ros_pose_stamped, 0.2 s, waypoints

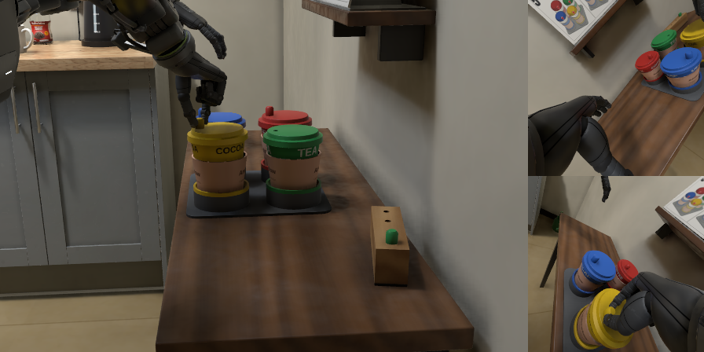R 450 -59 149, 3 2 -100, 71 70 4, 4, tips 13 26 104, 14 48 106, 5 37 52, -9 36 47, -19 35 42. L 430 299 201, 0 0 -100, -97 26 0, 81, tips 13 23 96, 18 -102 96, 3 -102 97, -11 -102 95, -23 -97 78. Base. Camera 472 -1075 370, 7 95 -30, 100 -8 -1
right_pose: {position: {x: 0.4497, y: -0.0585, z: 0.1488}, orientation: {x: 0.387, y: 0.922, z: 0.015, w: 0.012}}
right_gripper: {position: 0.0042}
right_thumb: {thumb_x: 0.0134, thumb_y: 0.0259, thumb_z: 0.1041}
right_index: {index_x: 0.0139, index_y: 0.0480, index_z: 0.1062}
right_middle: {middle_x: 0.0055, middle_y: 0.0374, middle_z: 0.0525}
right_ring: {ring_x: -0.0089, ring_y: 0.0361, ring_z: 0.0466}
right_little: {little_x: -0.0188, little_y: 0.0351, little_z: 0.0423}
left_pose: {position: {x: 0.4295, y: 0.2994, z: 0.2011}, orientation: {x: -0.608, y: 0.794, z: -0.001, w: 0.002}}
left_gripper: {position: 0.0806}
left_thumb: {thumb_x: 0.0127, thumb_y: 0.0234, thumb_z: 0.0959}
left_index: {index_x: 0.0175, index_y: -0.1018, index_z: 0.0960}
left_middle: {middle_x: 0.0032, middle_y: -0.1021, middle_z: 0.0974}
left_ring: {ring_x: -0.0109, ring_y: -0.1022, ring_z: 0.0945}
left_little: {little_x: -0.0234, little_y: -0.0973, little_z: 0.0785}
base: {forward: 0.0000, left: 0.0000, turn_left: 0.000}

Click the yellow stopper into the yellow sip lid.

right_pose: {position: {x: 0.4517, y: -0.0596, z: 0.1463}, orientation: {x: 0.367, y: 0.930, z: 0.018, w: 0.014}}
right_gripper: {position: 0.0000}
right_thumb: {thumb_x: 0.0150, thumb_y: 0.0391, thumb_z: 0.1001}
right_index: {index_x: 0.0159, index_y: 0.0338, index_z: 0.1010}
right_ring: {ring_x: -0.0091, ring_y: 0.0362, ring_z: 0.0464}
right_little: {little_x: -0.0185, little_y: 0.0351, little_z: 0.0423}
left_pose: {position: {x: 0.4298, y: 0.2995, z: 0.2009}, orientation: {x: -0.608, y: 0.794, z: -0.001, w: 0.002}}
left_thumb: {thumb_x: 0.0119, thumb_y: 0.0235, thumb_z: 0.0955}
left_index: {index_x: 0.0175, index_y: -0.1017, index_z: 0.0961}
left_middle: {middle_x: 0.0033, middle_y: -0.1028, middle_z: 0.0969}
left_little: {little_x: -0.0237, little_y: -0.0990, little_z: 0.0767}
base: {forward: 0.0000, left: 0.0001, turn_left: 0.000}
